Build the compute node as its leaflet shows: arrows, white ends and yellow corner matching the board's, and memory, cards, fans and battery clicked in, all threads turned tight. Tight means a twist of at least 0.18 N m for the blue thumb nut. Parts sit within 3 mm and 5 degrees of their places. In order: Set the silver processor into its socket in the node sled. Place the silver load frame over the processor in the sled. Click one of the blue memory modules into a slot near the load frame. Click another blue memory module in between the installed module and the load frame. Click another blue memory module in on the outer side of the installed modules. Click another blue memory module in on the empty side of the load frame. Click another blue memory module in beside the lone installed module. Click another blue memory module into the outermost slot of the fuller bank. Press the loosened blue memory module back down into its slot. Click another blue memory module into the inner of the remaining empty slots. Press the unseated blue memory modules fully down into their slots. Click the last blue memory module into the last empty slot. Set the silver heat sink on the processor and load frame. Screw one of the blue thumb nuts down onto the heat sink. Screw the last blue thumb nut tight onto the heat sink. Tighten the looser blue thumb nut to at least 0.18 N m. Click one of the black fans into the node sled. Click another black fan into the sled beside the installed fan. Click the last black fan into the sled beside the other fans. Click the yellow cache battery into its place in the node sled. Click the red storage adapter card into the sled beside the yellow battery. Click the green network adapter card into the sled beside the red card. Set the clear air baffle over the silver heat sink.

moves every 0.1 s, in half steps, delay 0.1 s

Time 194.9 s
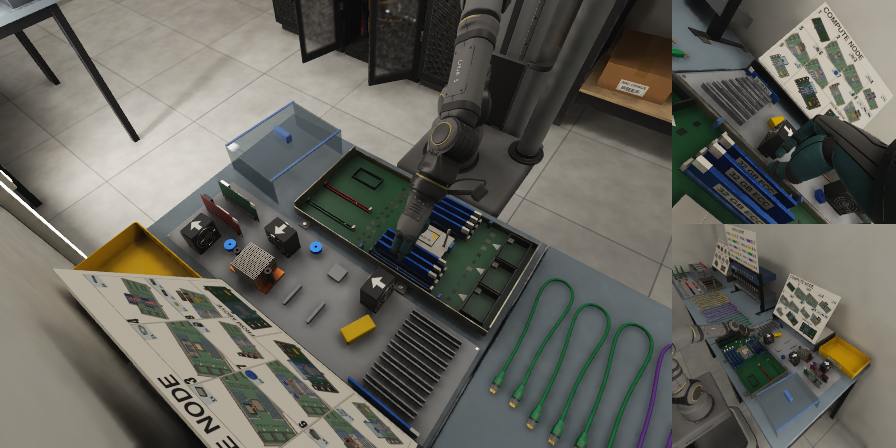C554 R522649345488598485438481424002t513529605i513550606m506537563e564579443

R498482496t500499500
R496466486498500502500
R488468451494500505500
R480484412491500509500
R472504380489500511500
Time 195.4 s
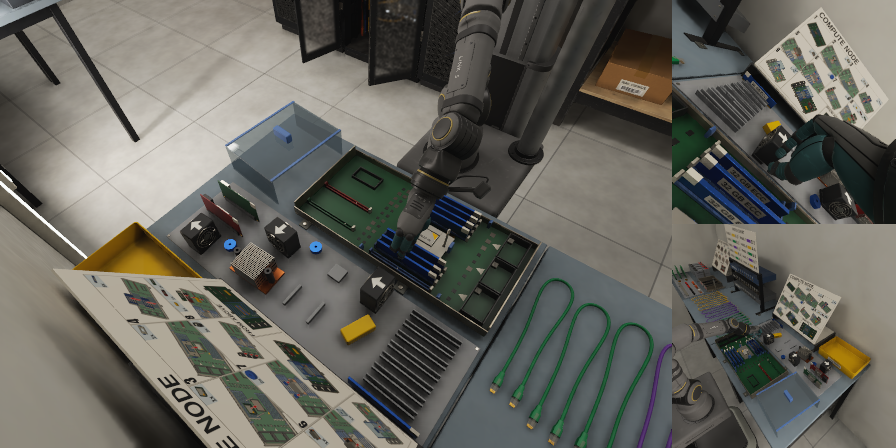C554 R522644342487598484438479424003t513528605i513550606m506537563e564579442

R471514368485500512500
R469518367483500512500
R469518367483500512500e516550375
R469518367483500512500
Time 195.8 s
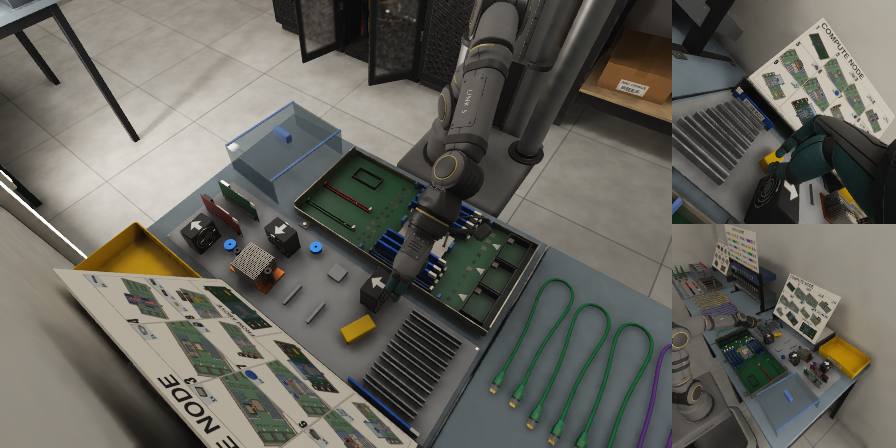C554 R517646320481595477439470426003t513528605i513550606m506537563e565582421

R471518366483500512500
R471518368485500512500
R472518378485500512500
R478524410489498509500
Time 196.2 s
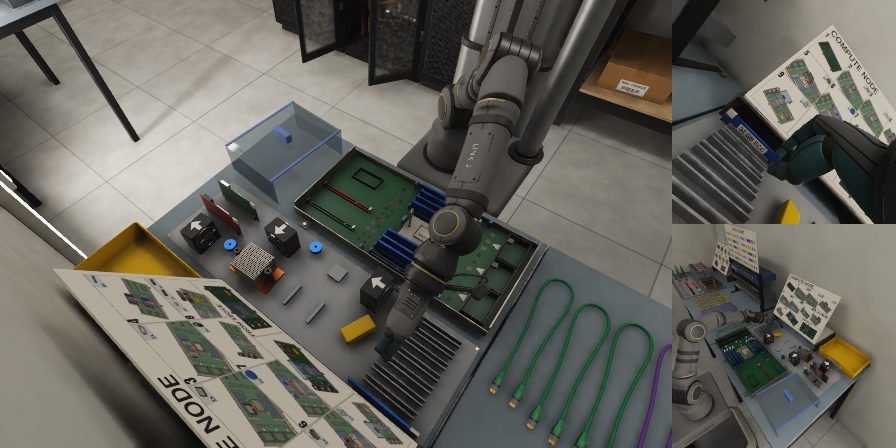C554 R511649296474592469441460430003t513528605i513550606m506537563e566594400

R485528443491498507500
R491520475
R497510490
hold
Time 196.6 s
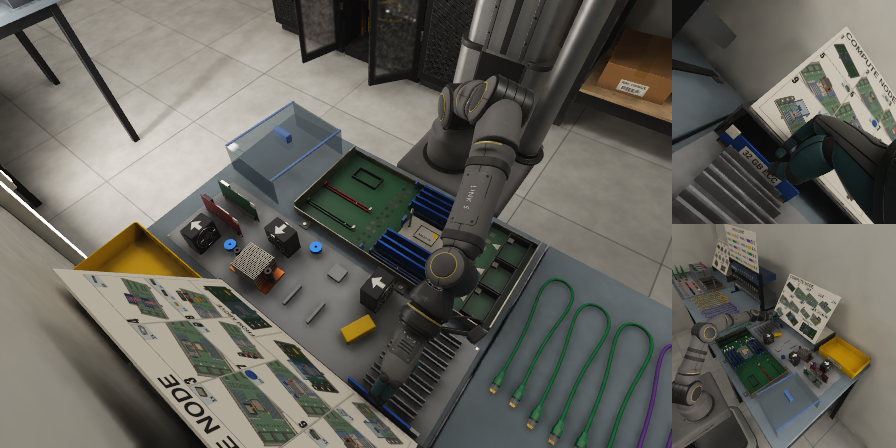C554 R508653284470589465444454431003t513528605i513550606m506537563e564605390

hold
hold
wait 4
R504506502500502498500
R506514503
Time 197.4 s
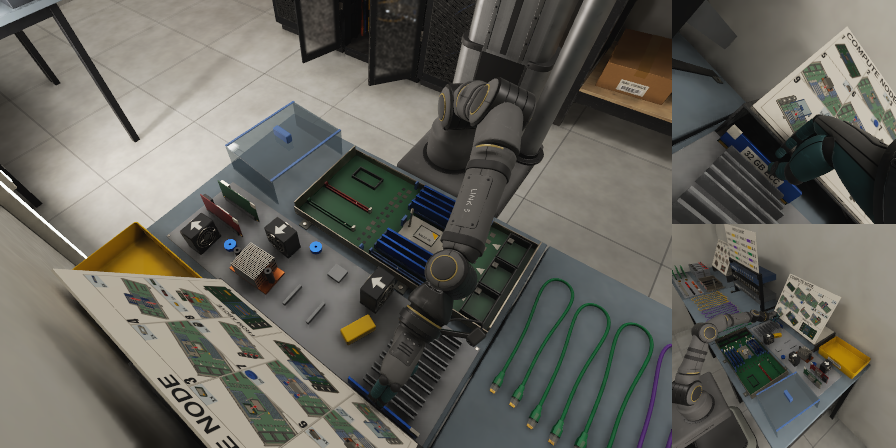C554 R508654283470588464444453432003t513528605i513550606m506537563e565605390

R506518503
R502516502500502500500
hold
hold
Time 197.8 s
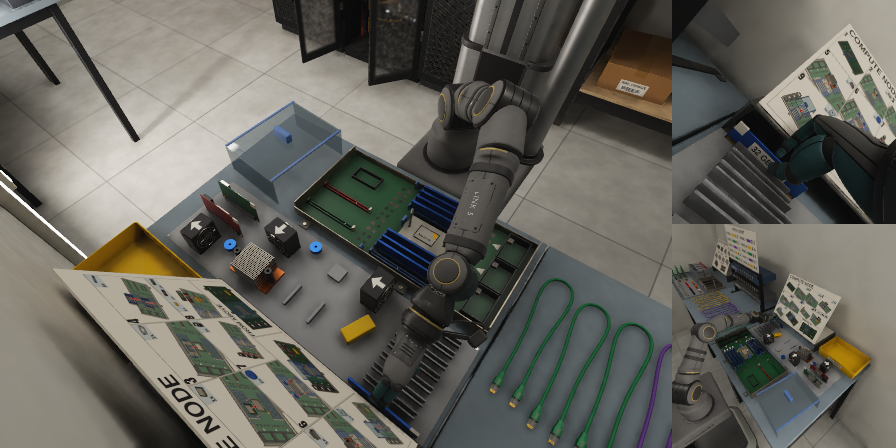C554 R509656284470588464443453432003t513528605i513551606m506537563e566606389

R500504504
R503504508i500499499
R505502509
R505500509
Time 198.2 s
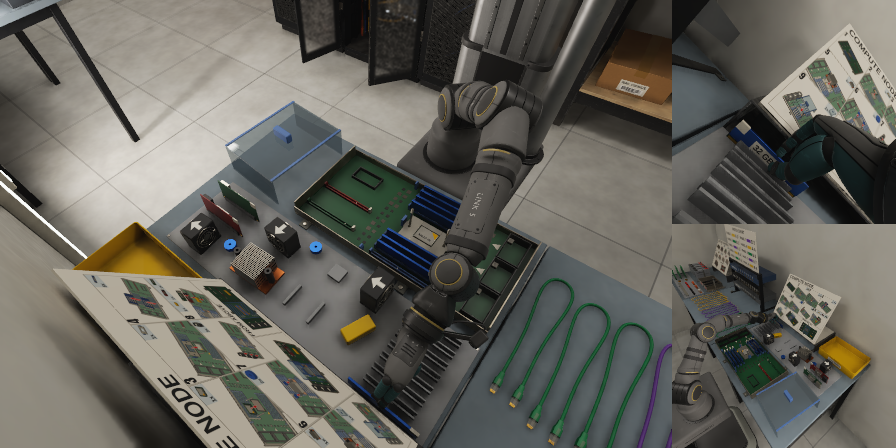C554 R509657284470588464443453433004t513528605i513552606m506537563e567606389

R503496506i501497499
R500492504
R498490502
hold
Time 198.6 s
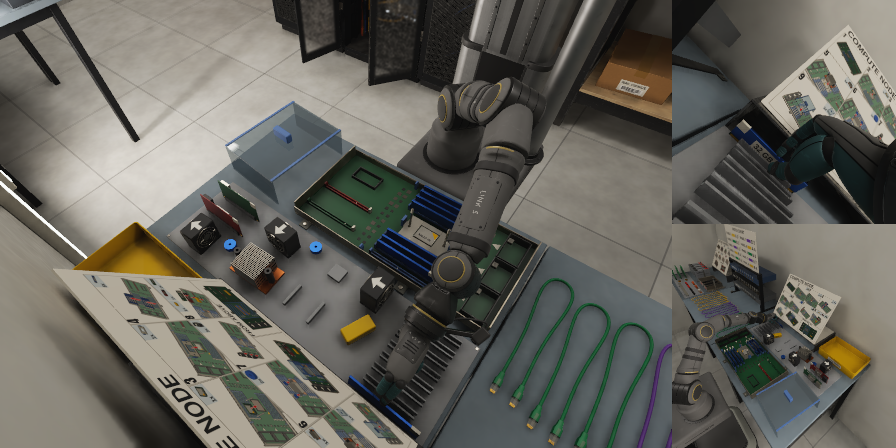C554 R510656285470588464443453433003t513528604i513551605m506537563e569605390

R498496500i500500501
Ri499501501
hold
R496500500
R491502495
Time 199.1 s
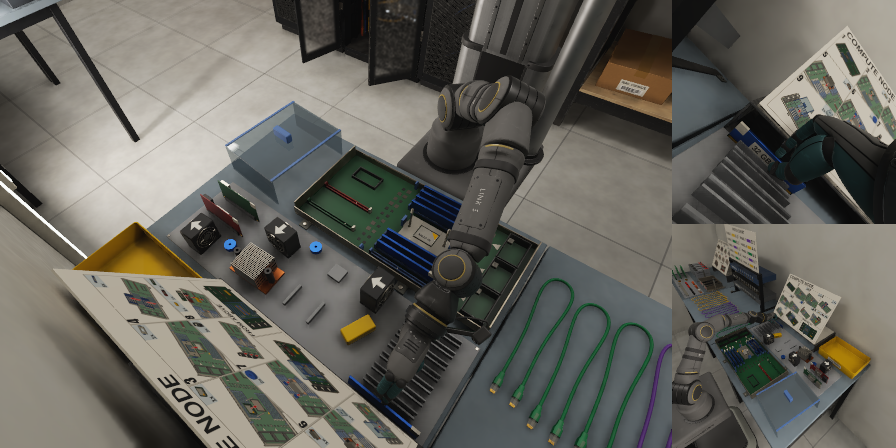C554 R510656285470589465443453433003t513528605i513551606m506537563e568605390

R486504487
R486508487
R491512491
R495514494500498500500
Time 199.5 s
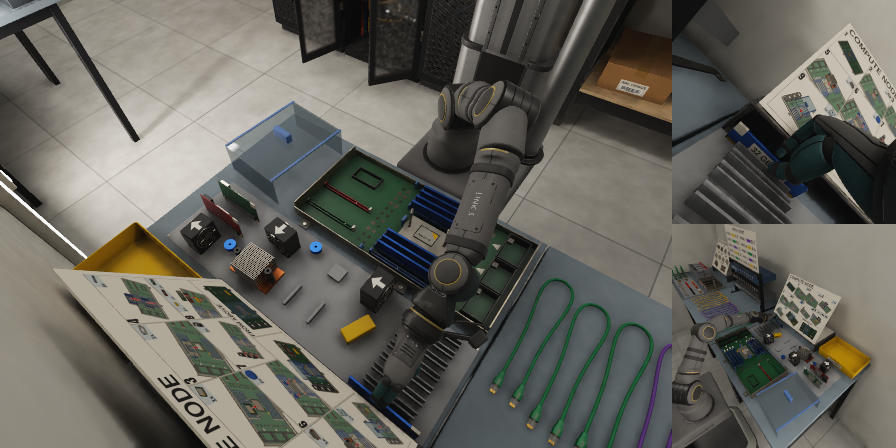C554 R509656283470589465443453433003t513528605i513551606m506537563e566607389

R498512496
R498508498
hold
R498502502
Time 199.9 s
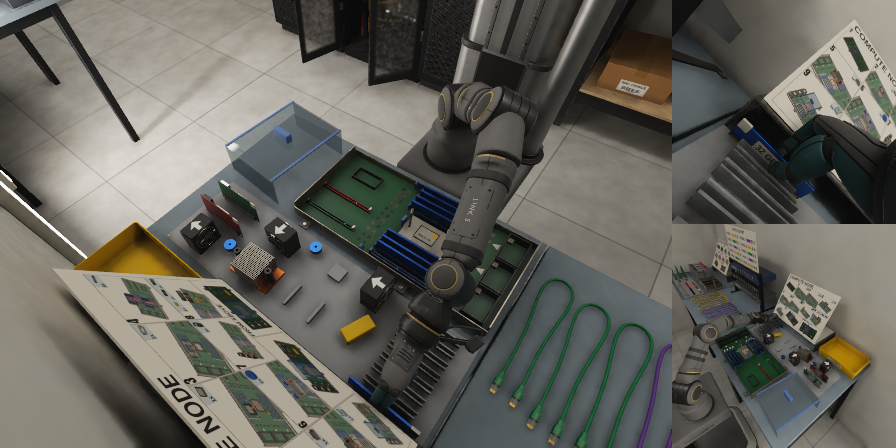C554 R508658282470588464443453432003t513528605i513551606m506537563e566608388

Rm499500500
hold
Rt500502500i501496500
Rt500504500i501494500
Ri501494500
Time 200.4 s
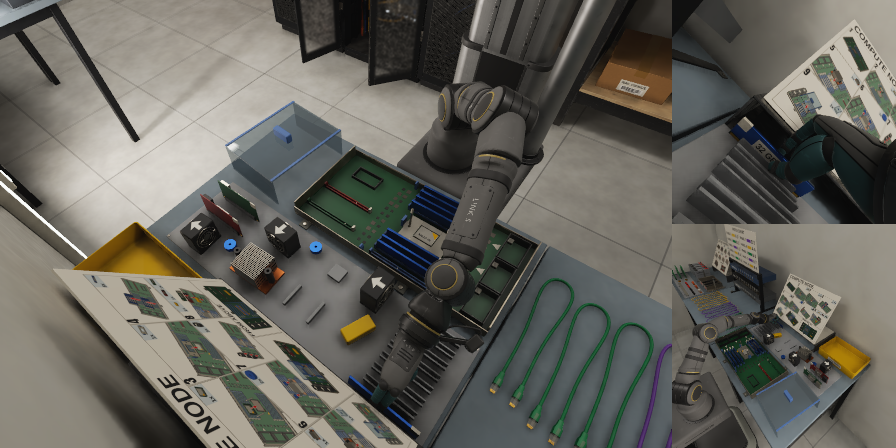C554 R508659283470588464443453432001t513530604i513549606m505537563e566608388

Rt500504500i500499499
Rt500504500
Rt500504500
Rt500502499i501493499
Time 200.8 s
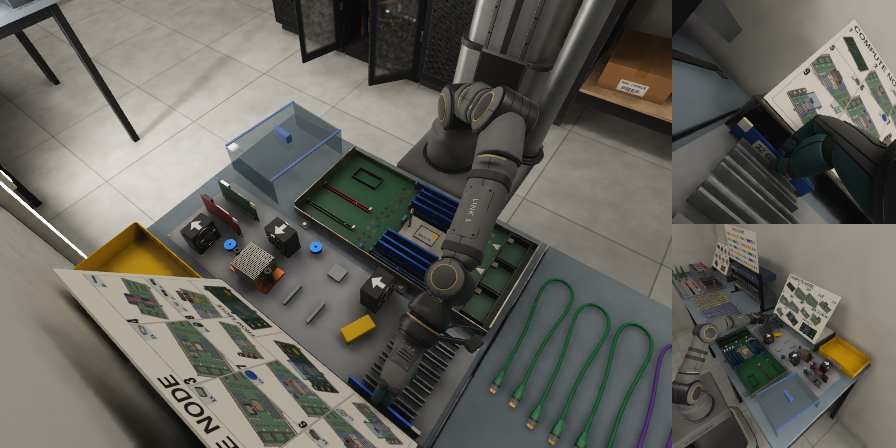C554 R508659283470588464443453432000t513533605i513549606m505537563e566608388

Rt500505497i502488497m501500497
R498498500t500506497i502487496
R500488502t501507497
R502472504m500500497
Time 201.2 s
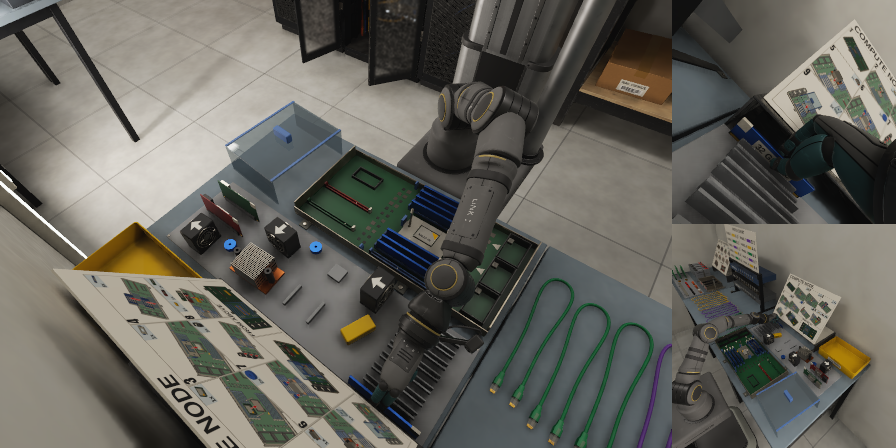C554 R508659282470588464443453432000t513534604i514546606m506537560e566608388

R503444506
R501422510i501491497m500500497
R503410528506502497500m500500497
R508412553511502495500
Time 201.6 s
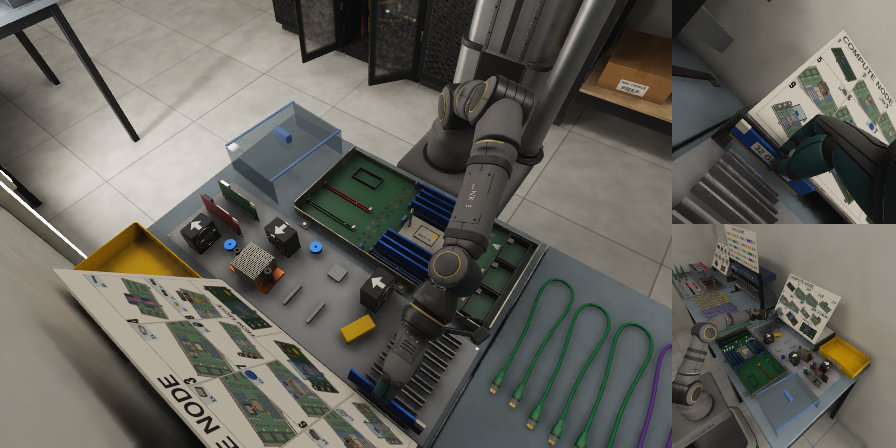C554 R509649283470589464443453432000t513533604i514546606m506537557e564605390

R516432591517504490500
R521458616523504487500m500500498
R525478634527506487500
R526486638529506487500
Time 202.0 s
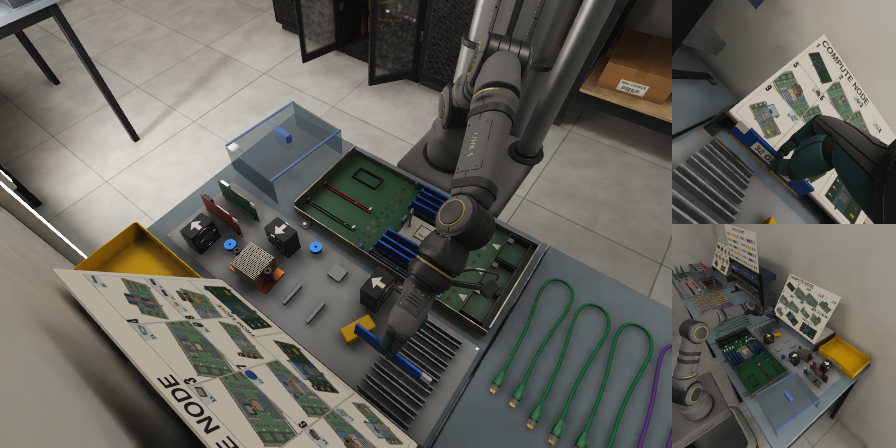C554 R512638300474593475439464429000t513533604i514546606m506537554e563592403

R526488640529506487500m500501499
R524490640528506485500
R524496638528508485500
R523506630528508485500
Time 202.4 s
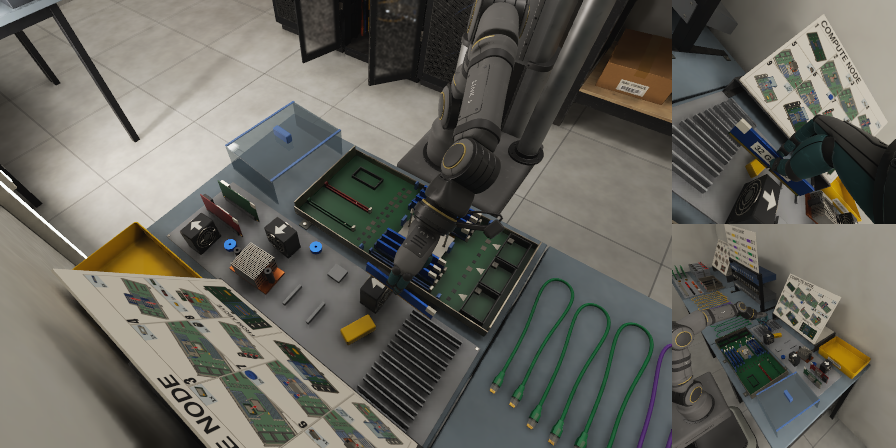C554 R517636325481598491435481427000t513533604i514546606m506538553e564582421

R518536603523506489500
R512566571517504492500
R504576538509502495500
R502566516
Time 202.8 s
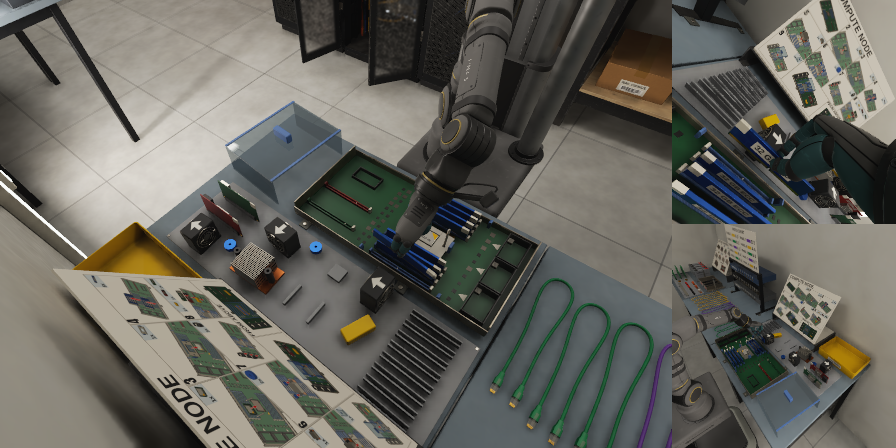C554 R521643342487599504431494427000t513533604i514546606m506538553e565579434

R499540506
R498520502
hold
hold
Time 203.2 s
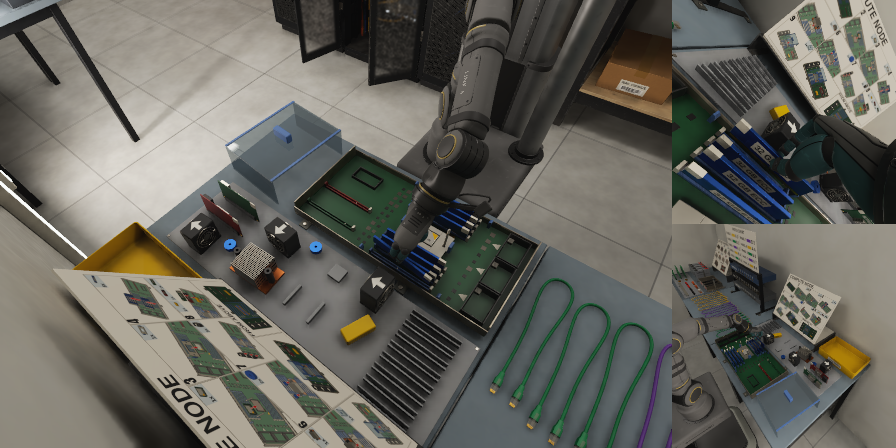C554 R521650343488599505431495427000t513533604i514546606m506538553e564579433

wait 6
R498506498498496502500
R498512496496492504500
R498516496
R498514498498496502500
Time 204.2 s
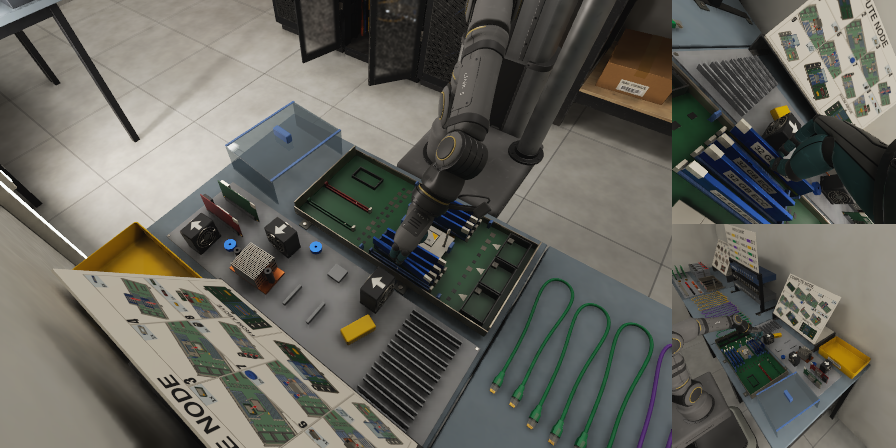C554 R521651343487599504433494426000t513533604i514546606m506538553e564579433

R498510500500494502500
R498506500500492502500
R498504500500502500500
R498504500498512500500
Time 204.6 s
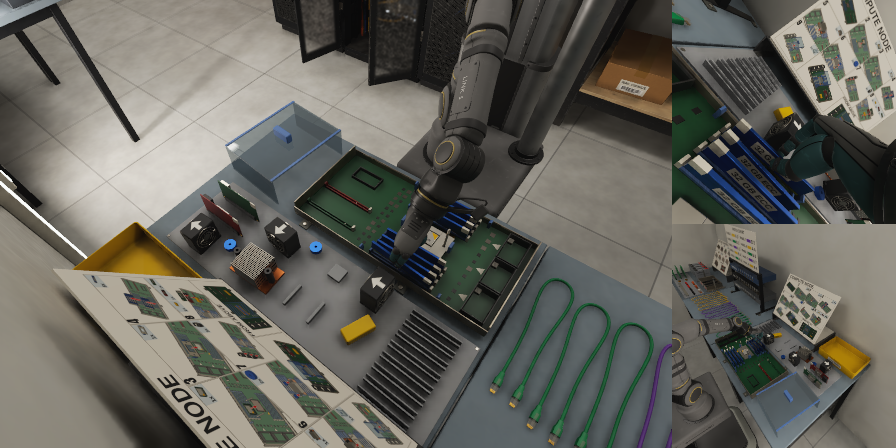C554 R520653343485599503436492424000t513533604i514546606m506538553e564579433

R500504500500510500500
R500504500500500500500
R500504500
R500504500500496500500
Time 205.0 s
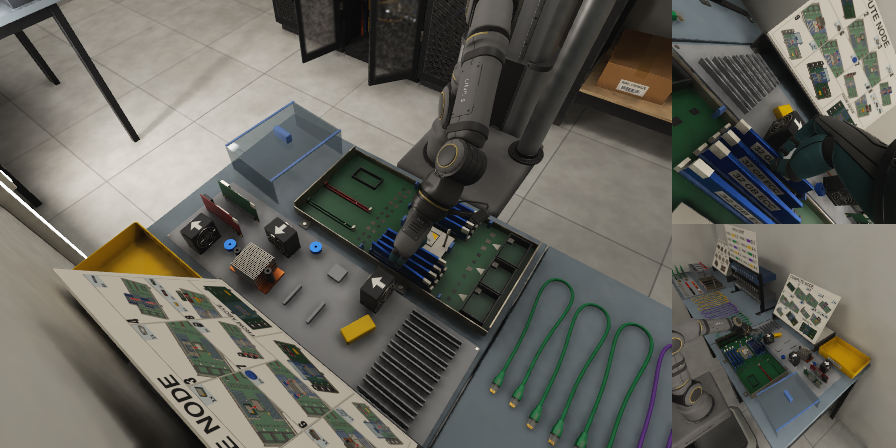C554 R521654343485599503433492426000t513533604i514546606m506538553e564579432

R500502498
R502502496
R502502498498500498500
R500504500498500496500
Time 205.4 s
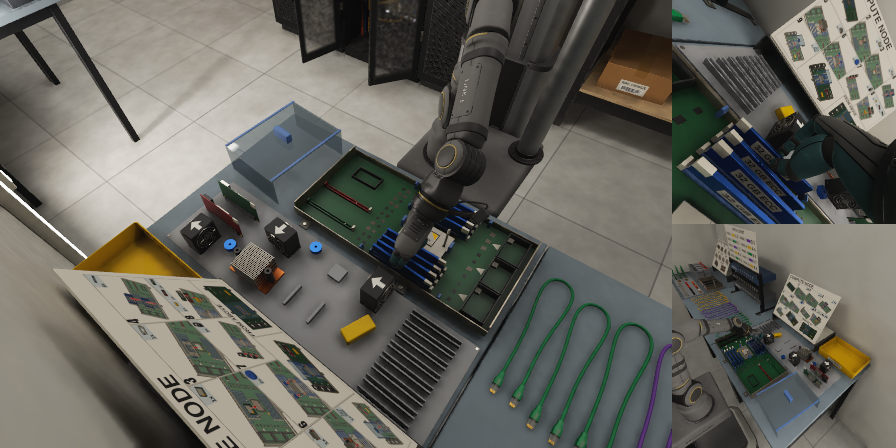C554 R521655342485599503434492425000t513533604i514546606m506538553e564580432

hold
hold
hold
hold
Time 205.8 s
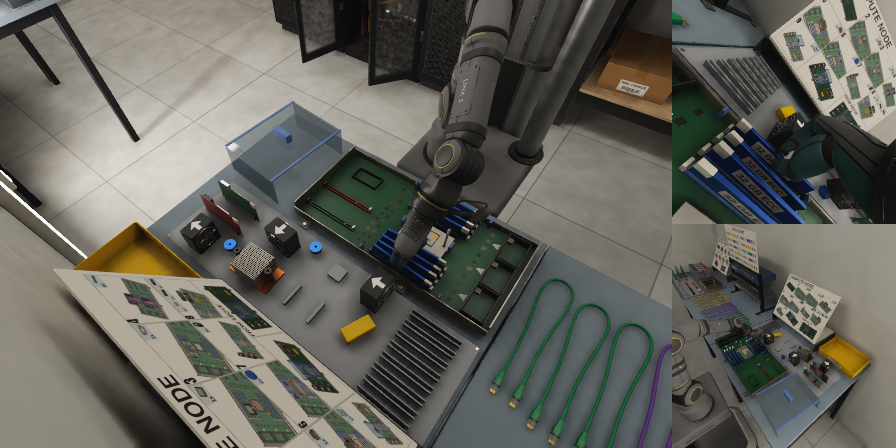C554 R521655342487599502434492425000t513533604i514546606m506538553e564579432

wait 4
Rt502506499i501493498
Rt501502499i501497499
R498502498t500499500i500501500
hold
Rt500498500i499502500
Rt500498500i499502500
Rt500498500
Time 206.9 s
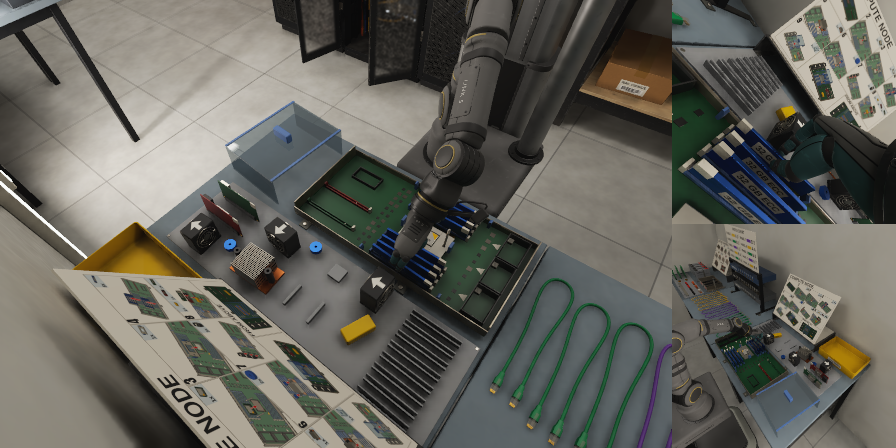C554 R521655342487599502434492425000t512532604i513547606m506538553e564580432

Rt501497500i500502500
hold
hold
hold
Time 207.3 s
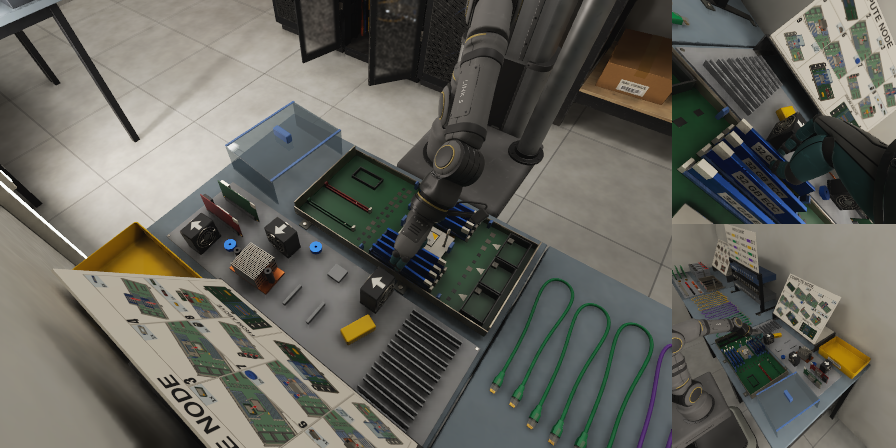C554 R521655342487599502434492425001t512530604i513549606m506538553e564580431

R498500500
R498498498t500497501
R496492498
R498482498
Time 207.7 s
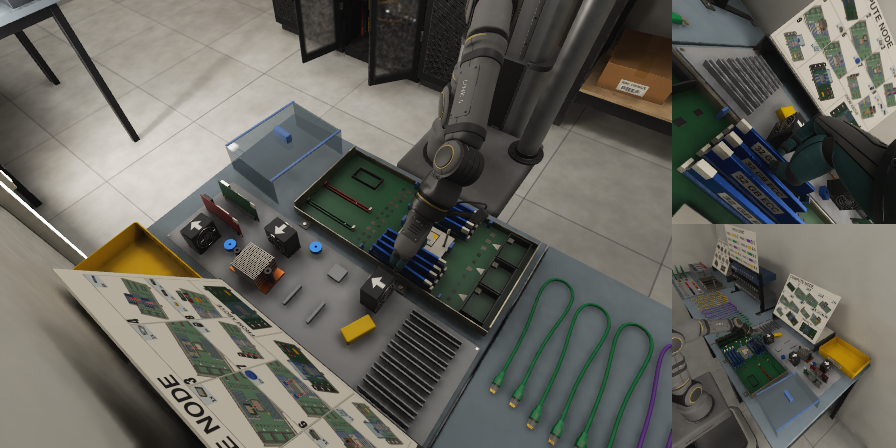C554 R521655342487599502434492425001t513530604i513550606m506538553e564580431

R498474500500500496500t500499500
R500472500499498492500t500501500i500501500m500498503
R500476502498496482500m500499503
R502482502497494476500m500499506
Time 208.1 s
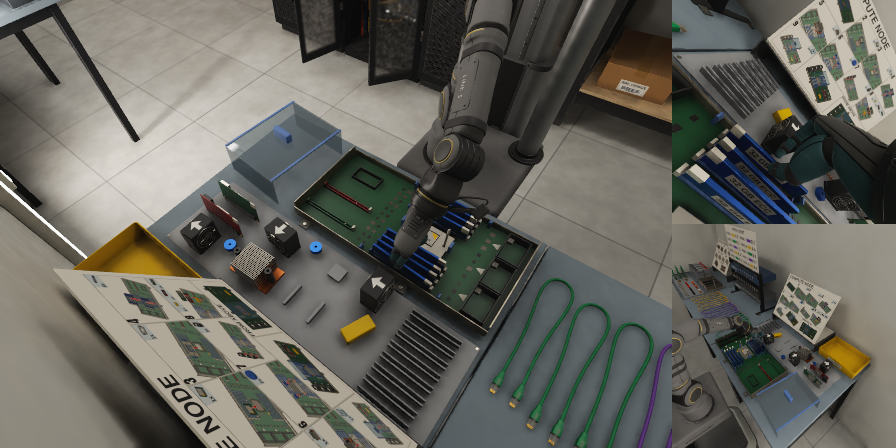C554 R521652342488599502434493425003t512528604i513550606m506538553e564579433

R502488500498494480500
hold
R500498500500498496500m500500502
Rm500500502
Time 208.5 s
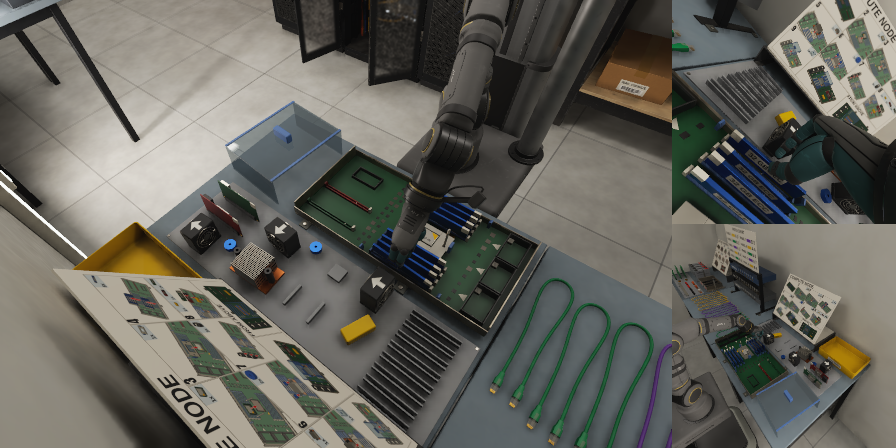C554 R522649342499600500436500423002t513529604i513551606m506536559e564579434

hold
R496500500t500501500i500496499m500500502
R487498508t500504500i500493499
R476496519
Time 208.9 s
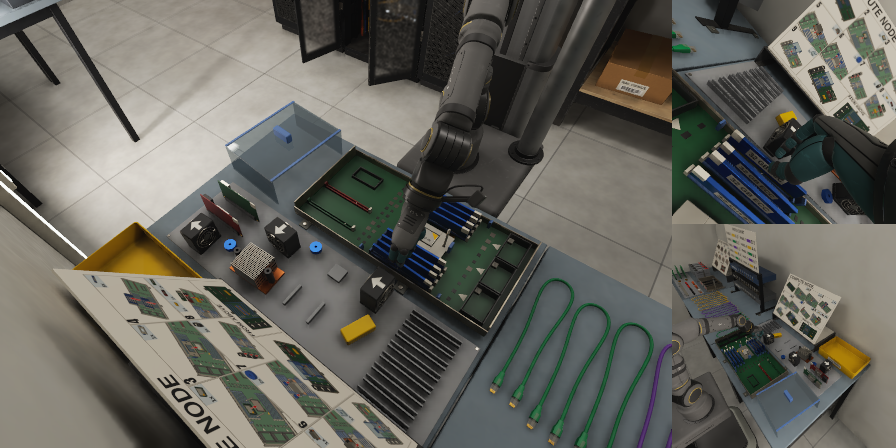C554 R522649342500600500437500423001t513529604i513550606m506536561e564579434

R465496528t500504500i501495500
R457498533t500504500
R459500533t500504500
R463504530t500501499i500497499
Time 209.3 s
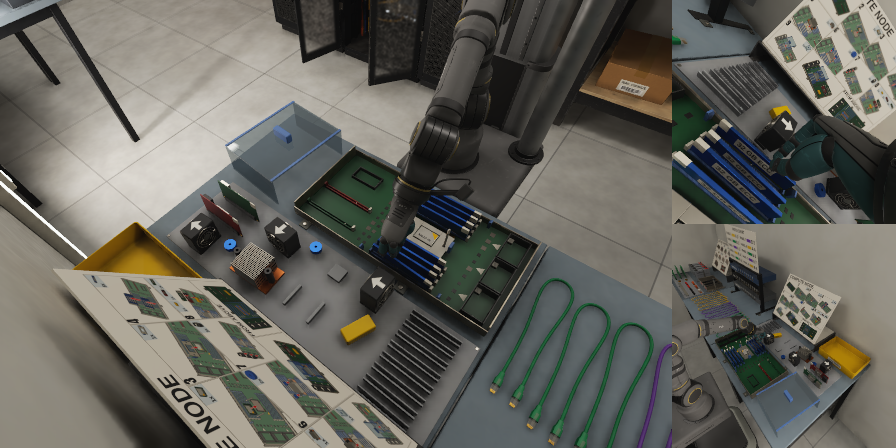C554 R517649346500600500436500423000t513533604i514544606m506536562e563579436

R476508519t500506498i501491497m500500499
R487512510t501504499i501494498m500500498
R496512504m500500497
R501510506t501505499
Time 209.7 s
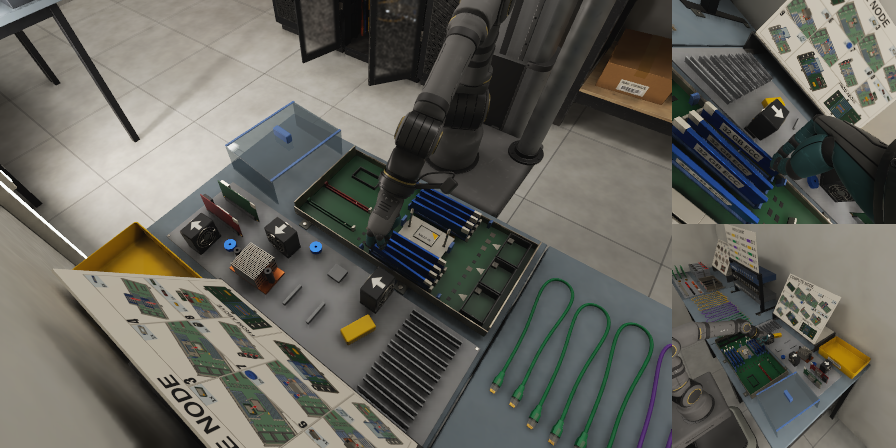C554 R512650350500600500437500423000t512533605i514542605m506536561e563579437

R502512504t500505499i500499500m500500498
R500516502t501507498i501496498
R500524500
R500530500t501509497i501494497
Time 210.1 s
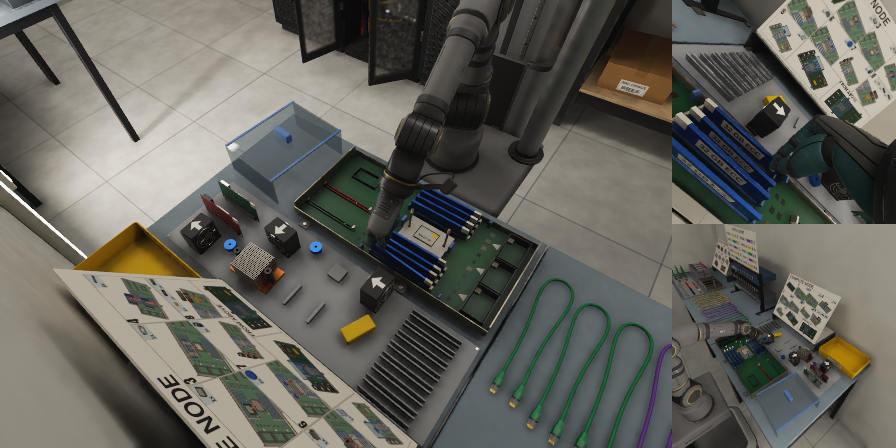C554 R512651351500600500437500423000t512532605i515541605m506536559e563579437

R500534500t501515495i501490496m500501499
R502536500t502520493i502487494m500500498
R502534500m500500497
hold
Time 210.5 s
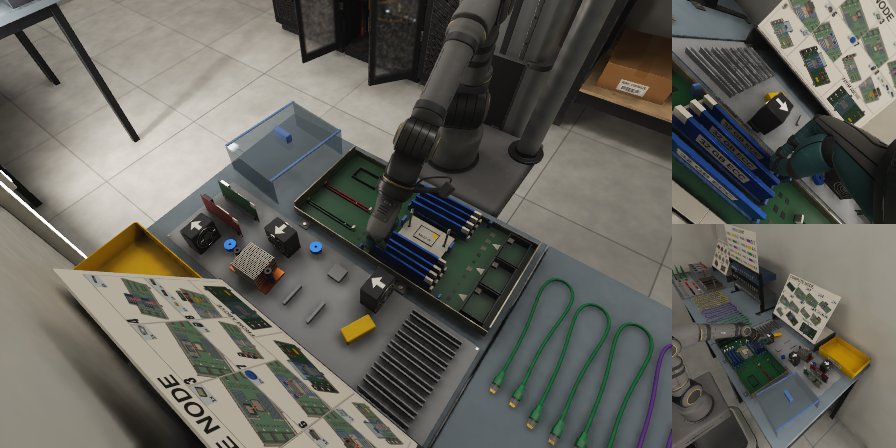C554 R511654351500600499436499423000t512530606i517537603m506537558e563579436

R502512500m500500497
R500500500
R500484500m500501498
R500472500
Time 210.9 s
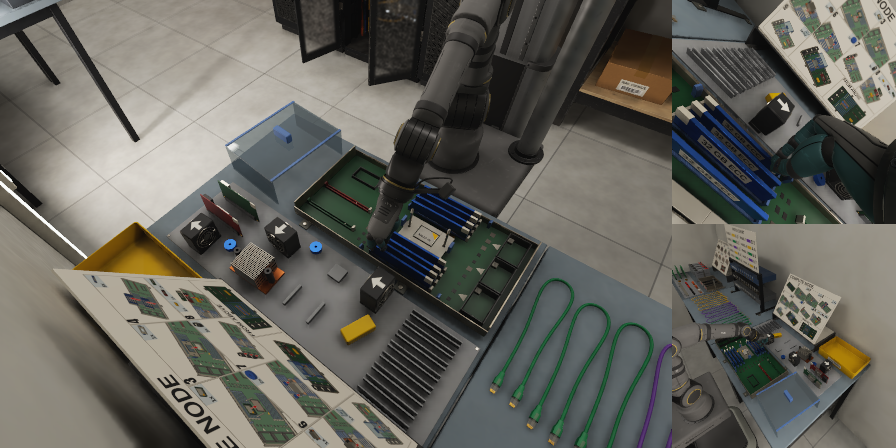C554 R512654351500600500436500423000t510531605i515537604m506536554e563579436

R500472498t503504499i499504501
Rm500500503
Rt504505499i500501500m500499506
R498498500t504518494i503486494m500500503
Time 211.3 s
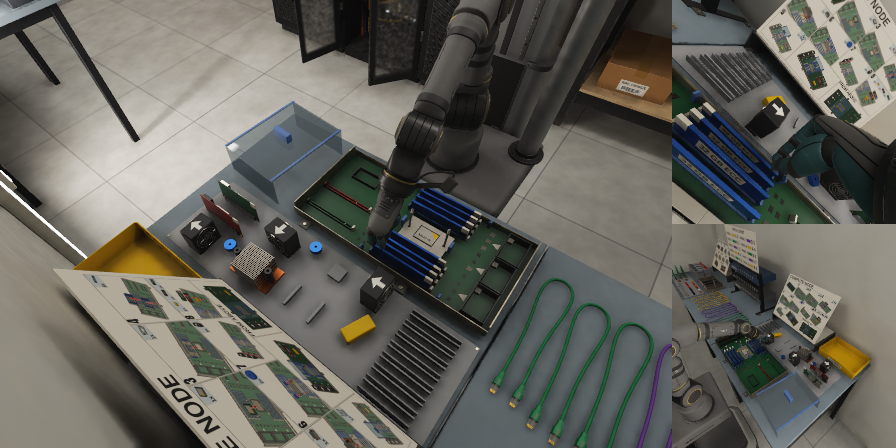C554 R512650351500600500436500423000t510534605i514542605m506537554e563579437

Rt504518493i503484493m500500499
hold
Rt504512496i502490496m500499500
Rt504500498i501501499m500499504
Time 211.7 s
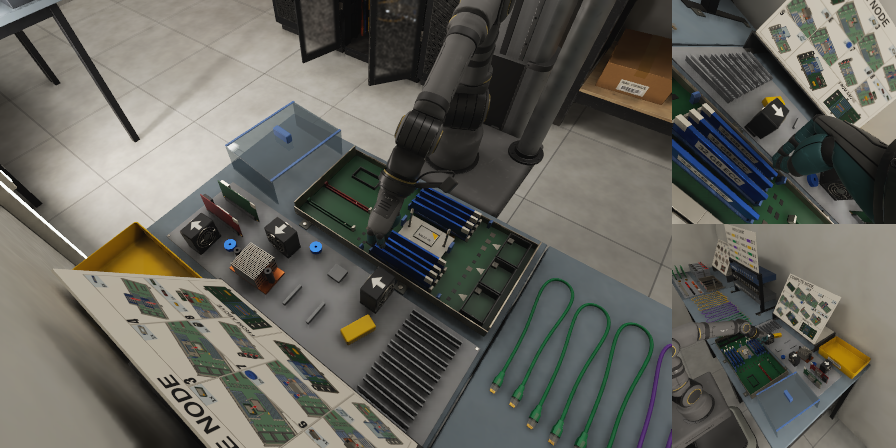C554 R512649351500600500436500423000t509536604i514541605m506537556e563579437

R500500500t503492500i499509501m500500505
Rt502491500i499510501m499500505
Rt501493500
Rt501497500m500500502
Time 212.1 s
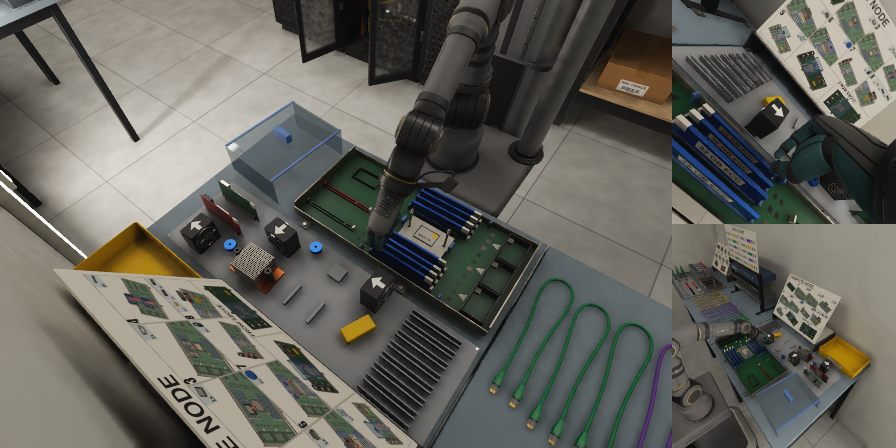C554 R512649351500600500436500423001t512529604i514549606m505536561e563579437

hold
Ri499500500
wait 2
R505502493496500502500
R515502486493500507500
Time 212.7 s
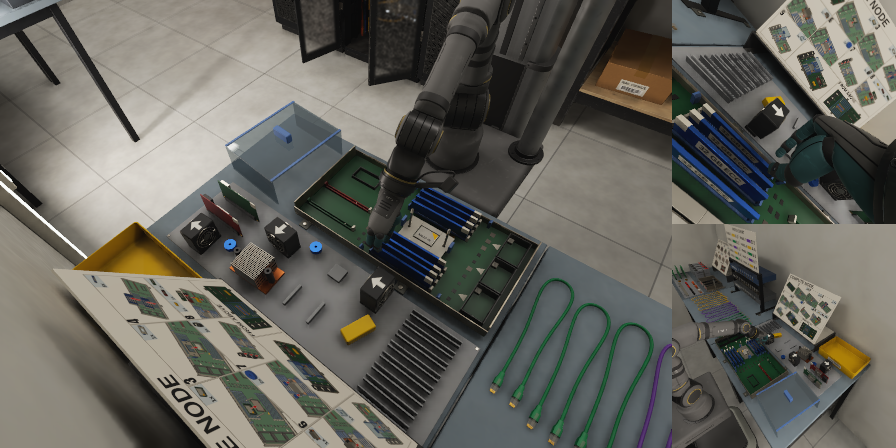C554 R512649351500600500436500423004t512528604i513551606m506536562e563579438

R524502479489500509500
R528502477487500512500
R528504477485500512500t500501501
R528504477485500512500
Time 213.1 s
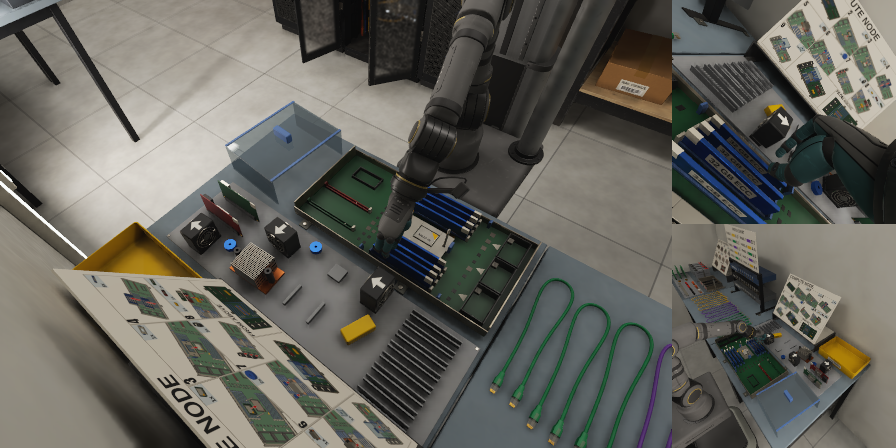C554 R516650347494600494437491423004t512528604i513551606m506536562e564579438

R524506481487500510500t500501500
R519508486491500507500
R509512491
R504514496
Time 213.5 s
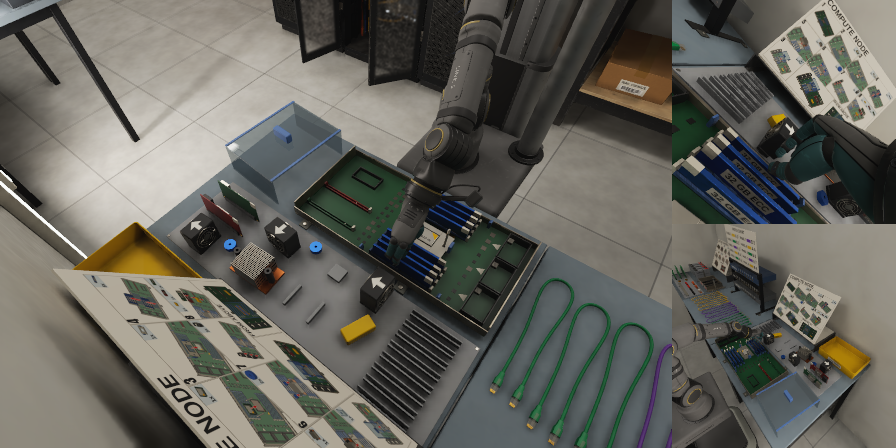C554 R520651343488598487437482424002t512529604i513551606m506536562e565579439

R500512496
R496508496
R493504495
R491502493
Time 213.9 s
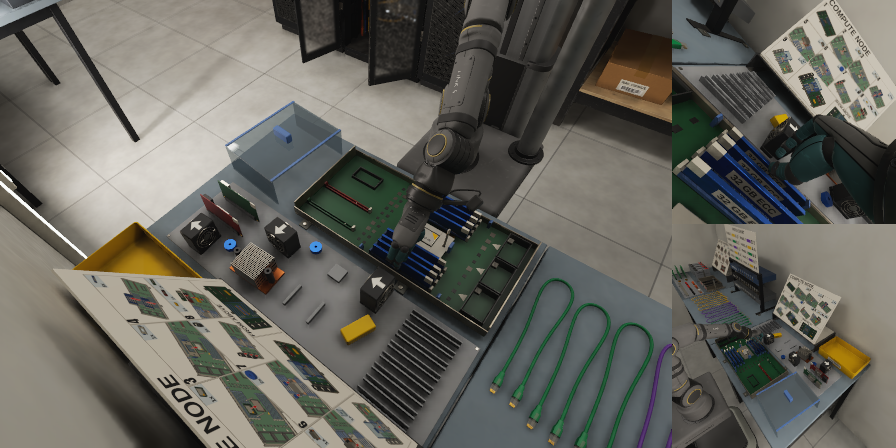C554 R520653343488598486438482424003t512529604i513551606m506536562e565579438

R493498495
R494494497
R496484498t501500501
R498474498
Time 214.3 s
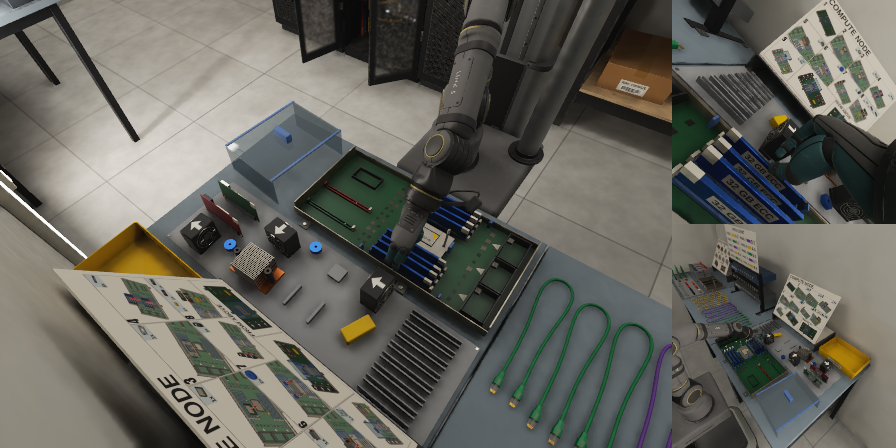C554 R520652342488598486438482424003t512528604i513551606m506536562e565579437

R500476500
R500486500
R498496500
hold
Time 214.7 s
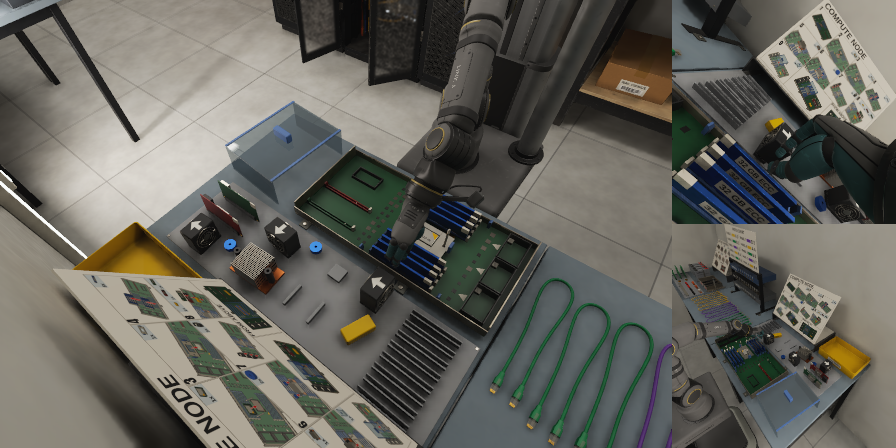C554 R520649342488598486437482424003t513529605i513551606m506536562e565579438

hold
R505504509498500500500
R512508517
R517512522
R516512520
